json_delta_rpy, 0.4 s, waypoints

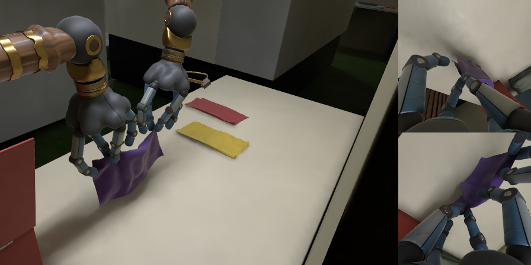R 548 164 169, 0 21 -98, 100 -4 0, 0, tips 0 -10 181, 58 0 179, 1 7 183, -58 0 179. L 549 341 173, 0 -31 -95, 100 0 0, 0, tips 0 2 180, 60 0 179, -4 -14 183, -60 0 179. Base. Camera 1001 -267 598, -40 77 -50, 85 51 9

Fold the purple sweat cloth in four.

{"right": {"position": {"x": -38.5, "y": -0.8, "z": -3.3}, "rotation": {"roll": -0.8, "pitch": 0.3, "yaw": 0.0}, "thumb": {"thumb_x": 0.0, "thumb_y": 26.9, "thumb_z": -17.6}, "index": {"index_x": -0.2, "index_y": 0.0, "index_z": -0.1}, "middle": {"middle_x": -0.3, "middle_y": -40.1, "middle_z": -27.2}, "ring": {"ring_x": 0.4, "ring_y": 0.0, "ring_z": -0.1}}, "left": {"position": {"x": -39.7, "y": -0.1, "z": -3.5}, "rotation": {"roll": 1.2, "pitch": 0.3, "yaw": -0.5}, "thumb": {"thumb_x": 0.0, "thumb_y": -24.5, "thumb_z": -16.0}, "index": {"index_x": -0.3, "index_y": 0.0, "index_z": -0.2}, "middle": {"middle_x": 3.8, "middle_y": 39.4, "middle_z": -28.2}, "ring": {"ring_x": -0.3, "ring_y": 0.0, "ring_z": -0.2}}}
